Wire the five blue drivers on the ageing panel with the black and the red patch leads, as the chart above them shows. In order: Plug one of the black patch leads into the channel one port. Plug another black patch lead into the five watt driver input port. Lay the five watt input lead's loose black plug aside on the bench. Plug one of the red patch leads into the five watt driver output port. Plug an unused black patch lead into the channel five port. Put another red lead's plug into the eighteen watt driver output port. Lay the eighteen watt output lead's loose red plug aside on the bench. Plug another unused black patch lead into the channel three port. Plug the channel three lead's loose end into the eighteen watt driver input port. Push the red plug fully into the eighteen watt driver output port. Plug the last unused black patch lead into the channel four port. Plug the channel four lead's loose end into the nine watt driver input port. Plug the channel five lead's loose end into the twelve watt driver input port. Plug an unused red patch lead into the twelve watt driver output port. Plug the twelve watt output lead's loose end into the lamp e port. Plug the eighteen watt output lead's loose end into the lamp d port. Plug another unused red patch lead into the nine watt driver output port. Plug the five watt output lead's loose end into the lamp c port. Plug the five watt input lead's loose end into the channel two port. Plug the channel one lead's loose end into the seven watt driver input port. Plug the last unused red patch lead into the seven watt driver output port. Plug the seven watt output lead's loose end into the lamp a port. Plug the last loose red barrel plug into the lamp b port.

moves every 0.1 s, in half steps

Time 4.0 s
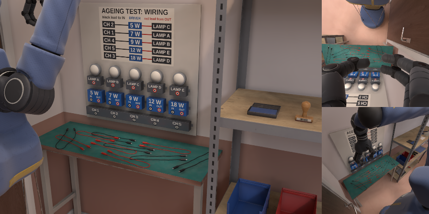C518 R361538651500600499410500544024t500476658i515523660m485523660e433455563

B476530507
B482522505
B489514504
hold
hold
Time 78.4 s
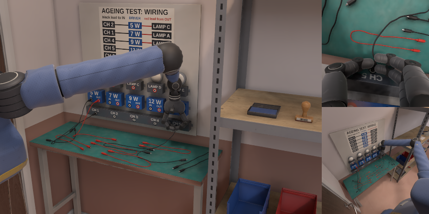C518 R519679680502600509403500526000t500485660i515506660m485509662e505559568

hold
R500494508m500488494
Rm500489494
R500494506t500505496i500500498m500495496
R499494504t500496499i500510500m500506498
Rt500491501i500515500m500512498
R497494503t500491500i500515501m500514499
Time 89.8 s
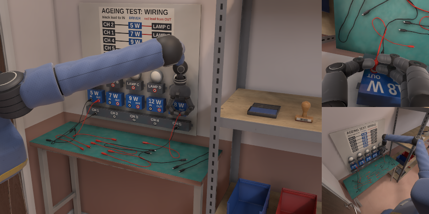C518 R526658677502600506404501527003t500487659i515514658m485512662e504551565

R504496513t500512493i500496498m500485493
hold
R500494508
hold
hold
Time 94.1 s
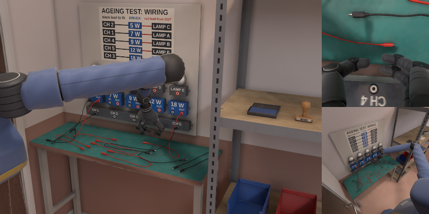C518 R488691692515593534408500539024t500476659i515522660m485523660e507569567

R505536524
R505536524502502499500
R501534516e493520521
R500526508e496516514
R498522501e498514507
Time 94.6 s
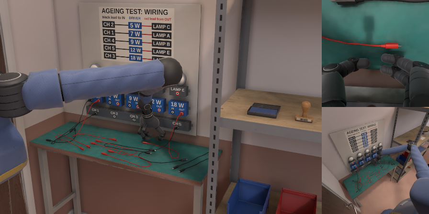C518 R490702697515593534408500540024t500476659i515522660m485523660e505574573

R496514495e501516502
R492504488e504510491
R486500473e507506481
R481500462i500501501e509504474
R479500456e511506472
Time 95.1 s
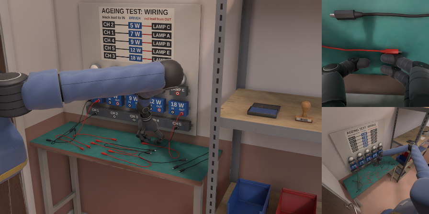C518 R487704692515593535408500540023t500476659i515521659m485523660e507575569

R477500457i500502502e509504474
R482498468
R488492480498498501500
R490474493496490499500i500502502
R489452499489478497500
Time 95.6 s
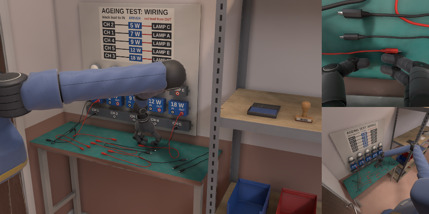C518 R484702686514593534407500537024t500476659i515523661m485523660e508574564

R477440498478452496500i500500499e487452527
R466438497470428496500e478442546
R462442496468418497500e473442551
R459446495469416501500e469450559
R469460494476436503500e474462547
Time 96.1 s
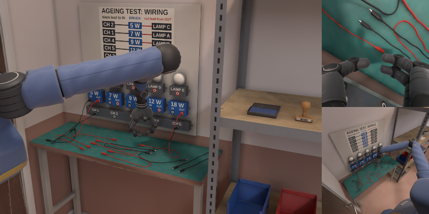C518 R475688684500599515404505473024t500476659i515523660m485523660e503559574

R480472497487458504500
R489486497492480502500
R496492499496494501500
hold
hold
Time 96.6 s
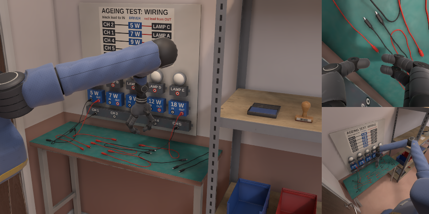C518 R473684684496600508411500454024t500476659i515523660m485523660e500555578

R498496499
hold
hold
R498496499
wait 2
R499504496500488500500t500501500i500499500m500499500
R500514494500474500500t500504498i500497499m500497499
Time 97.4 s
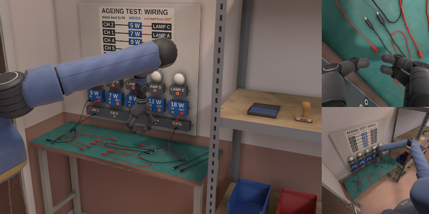C518 R473686683495600507414500449023t500477659i515522660m485522660e500555578

R504530493499456498500t500502499i500499499m500499499
R506540490499440498500t500504498i500497499m500496499e499524513
R505546488500432500500t500500501i500499500m500499500e504538507
R507548488500434500500t500502499i500497499m500497499
R506546492502444499500t500498501i500500501m500501501
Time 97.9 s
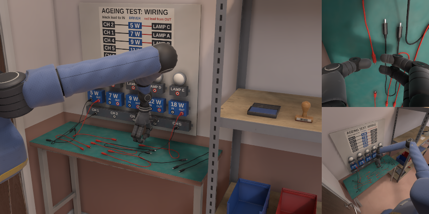C518 R475698681492600503456500410017t500480657i515519659m485519659e500561581

R504540499502458499500e502542508
R503532503500478500500e504550507
R503526503500494500500e500530508
R501516504
R499510502t500504500i500496500m500496500
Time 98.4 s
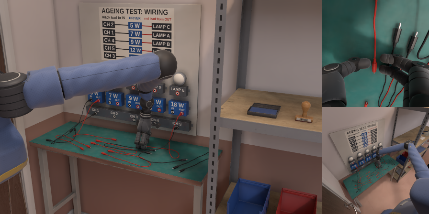C518 R476706681492600502469500405019t500478658i515519659m485520660e500568583

Rt500505500m500495500
hold
Rt500503501i500497502m500495500
Rt500503501i500497502m500495500
Rm500495500
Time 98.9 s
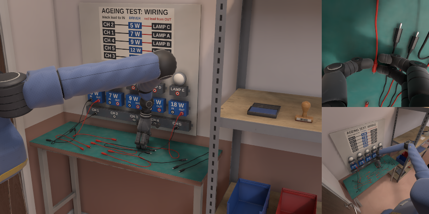C518 R476706682492600503469500405007t500484658i515515659m485513660e500568583

Rt500498500i500497501m500501500
Ri500497501
Ri500497501
Ri500497502
Ri500497502
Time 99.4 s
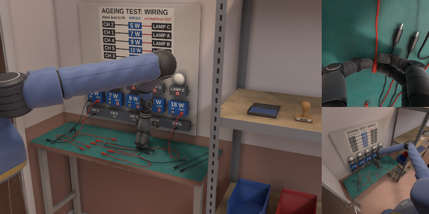C518 R476706682492600503469500405008t500483658i515511659m485514660e500568583

Ri500497502
Ri500497502
Ri500497502
Ri500497502
Ri500496502
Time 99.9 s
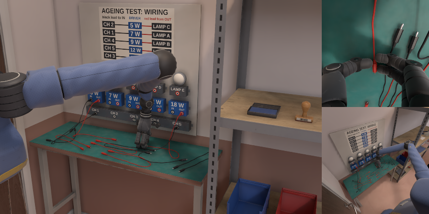C518 R476706682492600502469500405006t500482658i515507659m485515660e500568583

Ri500496501
Ri500496501
Rt500503499i500500501m500498499
Rt500508497i500497498m500494497
Rt500512494i500494496m500490495
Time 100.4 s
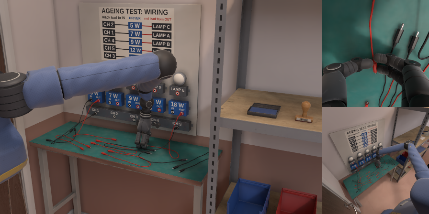C518 R476706682492600503469500405002t500484658i515505658m485514660e500568583

Rt500512494i500493496m500490495
R496500499
R495490497t500509496m500491496
R494478493t500509495i500493497
R493458490t500509496i500493497
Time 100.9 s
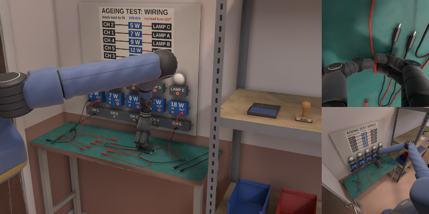C518 R476704681492600503469500405001t500486657i515505659m485513660e501568582

R492444486t500507497i500494498m500493497
R492452488
R494468493t500508495i500493496m500492496
R495486497t500508495i500493496
hold
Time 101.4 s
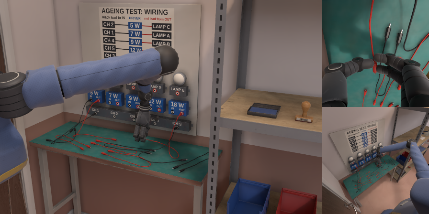C518 R475695679492600503469500405001t500486658i515505660m485513660e502563578

Rt500508496
hold
R498496494500498500500
R494498473500492500500
R495500445500480500500
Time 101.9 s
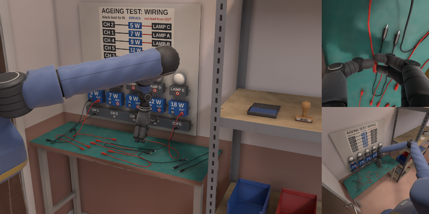C518 R475695675492600502474500403001t500486658i515505660m485513660e503563576

R514502417499462498500e523492441
R535504396499448498500t500509495m500492496e529504421
R552506391500440500500t500510495i500492496m500491496e532520408
R564508390500436500500t500511494i500491495m500490495
R566508396498436501500t500512493m500489494e525522406
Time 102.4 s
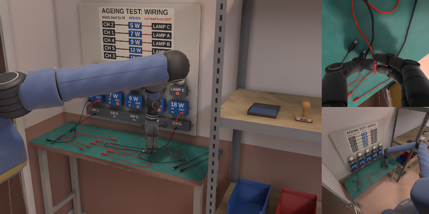C518 R488697647492600499527501404000t500486658i515505660m485513660e510563553

R565508400498438499500i500490494e520526411
R559514408498444499500
R547516424498454501500
R528522453498472501500
R512526478498486499500
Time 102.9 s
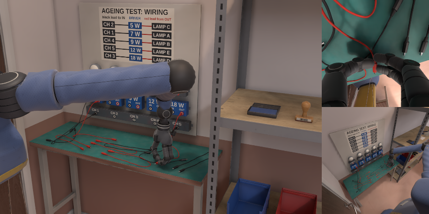C518 R501703627493600495564501423000t500486658i515504660m485513660e514568533

R502520493t500511494i500492495m500490495
R498510499t500508495i500493496m500492496e501518504
R498502499
hold
Rt500510495i500492496m500491496
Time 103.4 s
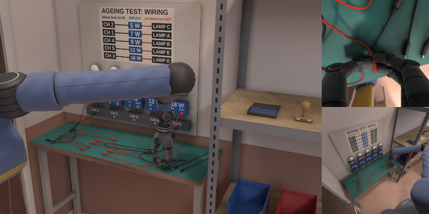C518 R501705626494600494564500424000t500486658i515504660m485513661e514571534

Rt500509495i500493496
Rm500491495
Rt500505496i500499497m500495496
Rt500497500i500510500m500504499
Rt500491502i500513500m500509500
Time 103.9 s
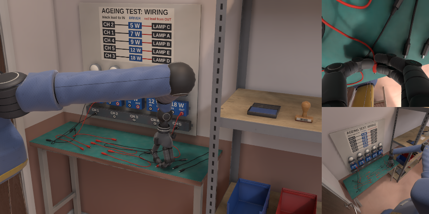C518 R501706626494600494564500423004t500484658i515509659m485514660e514571534

Rt500490502i500517501m500510500
Rt500492500i500512501
Rt500493500i500507501
Ri500504501m500501500
Rt500499500
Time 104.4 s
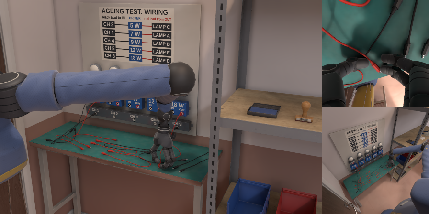C518 R501706626494600494564500423026t500474659i515522659m485523660e514571534

Rt500502500
R498496499
R498490499
R498478501
R496462501i500500501
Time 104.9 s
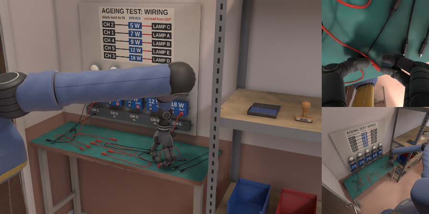C518 R501703626494600494564500423025t500476659i515524660m485523660e514570533

R493452504500504500500i500499500
R488452510499520498500
R484458517497540497500
R481472520496562495500e499494517
R479482523496578493500e497498526
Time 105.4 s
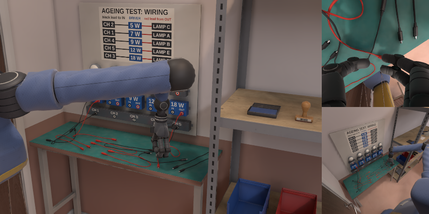C518 R498693631495600495531497405025t500476658i515523660m485523660e514567533

R479488521496584493500i500499500e498506523
R481490520496586493500e498508523
R481488520498588492500e497506526
R479488523498588492500e499506519
R477486523498588494500e497506526
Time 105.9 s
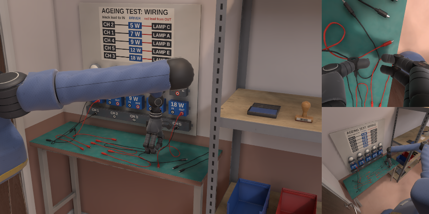C518 R493690637498600495450495413024t500476658i515522660m485523660e513568540

R479488521498588494500e498504521
R481488522500588492500
R481488522500586492500
R479488521500588494500
R479490521502588493500e496508524
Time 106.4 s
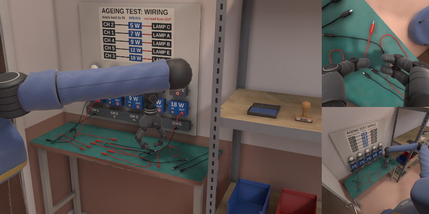C518 R488688643501600495402500481024t500476658i515522660m485523660e512569546

R479490521502586493500e495502526
R479488523503588495500e496502522
R482488524503590495500e494508529
R488488530502590493500e496508528
R495490541504590493500e489494543
